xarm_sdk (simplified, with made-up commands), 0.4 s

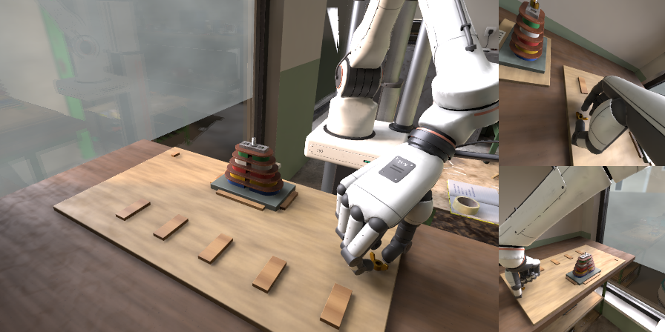R 647 187 15, 0 0 -100, 83 -55 0, 11, tips 24 43 154, 25 90 157, 9 61 105, -14 57 94, -30 56 84. Base. Camera 1054 184 380, -77 -44 -47, -51 86 1
arm.set_servo_cartesian([646.9, 187.4, 15.5, -179.8, 0.0, 56.3])
arm.set_gripper_position(72)
arm.move_thumb(24.2, 43.2, 154.5)
arm.move_index(24.5, 90.5, 156.7)
arm.move_middle(9.0, 61.5, 105.1)
arm.move_ring(-14.0, 57.3, 93.6)
arm.move_little(-30.3, 55.5, 84.2)
base.move(0.0, 0.0, 0.0)

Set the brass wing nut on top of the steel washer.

arm.set_servo_cartesian([647.0, 187.4, 8.8, -179.8, 0.0, 56.3])
arm.move_thumb(24.3, 42.3, 154.5)
arm.move_index(24.2, 90.1, 156.5)
arm.move_middle(8.9, 61.5, 105.1)
arm.move_ring(-14.1, 58.0, 93.0)
arm.move_little(-30.3, 55.8, 83.8)
base.move(0.0, -0.1, 0.0)
